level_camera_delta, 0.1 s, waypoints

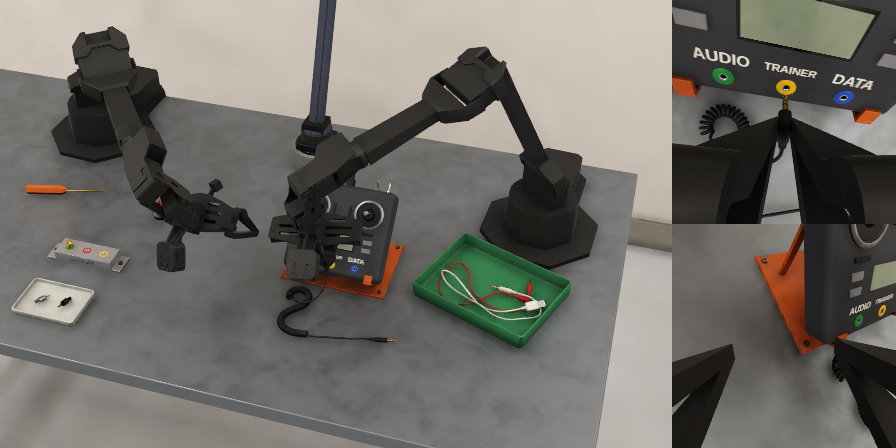R -185 1135 1348, 64 71 30, 70 -36 -62, 60. L -38 1151 1281, 14 96 22, 98 -10 -20, 7. Camera 1233, -1 64 77, 100 2 0

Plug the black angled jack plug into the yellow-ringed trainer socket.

R500500500499500500500 L500501501500501500496
